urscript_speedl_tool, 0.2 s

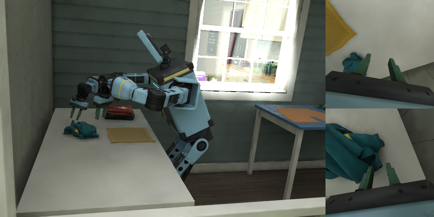R -546 621 1948, -28 95 -15, -96 -27 9, 33. L -313 505 1642, -15 99 9, -50 0 -86, 47. Base. Camera 1514, 2 26 97, 100 -8 0

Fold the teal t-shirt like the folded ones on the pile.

speedl(in_tool([0.002, -0.003, 0.061, 0.00, 0.00, -0.01]), a=5) # right
rq_move(180) # right
speedl(in_tool([0.030, 0.003, -0.009, -0.03, -0.04, 0.00]), a=5) # left
rq_move(154) # left
set_base([0.000, 0.000, 0.00])
